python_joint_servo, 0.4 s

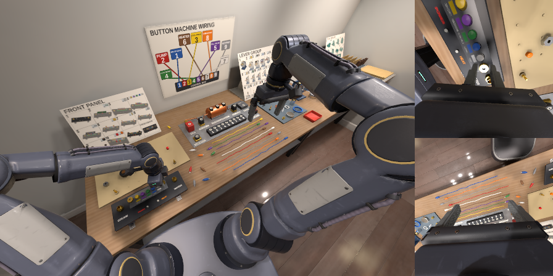R joints 25 2 19 82 -21 93 -8, 381 -367 355, 0 0 -100, 0 100 0, 110. L joints 10 37 40 119 -53 55 -33, 369 93 82, 0 0 -100, 99 -16 1, 28. Torso joints 494. Base. Camera 47 -25 705, 62 -20 -75, -31 -95 0
right.servo_j([0.439, 0.035, 0.326, 1.433, -0.359, 1.632, -0.143])
right.gripper.move(0.110)
left.servo_j([0.182, 0.651, 0.695, 2.080, -0.929, 0.955, -0.577])
left.gripper.move(0.028)
torso.move(0.494)
base.move(0.000, 0.000, 0.000)

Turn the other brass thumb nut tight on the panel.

right.servo_j([0.438, 0.035, 0.326, 1.431, -0.359, 1.633, -0.143])
left.servo_j([0.038, 0.595, 0.515, 2.077, -0.823, 0.879, 0.216])
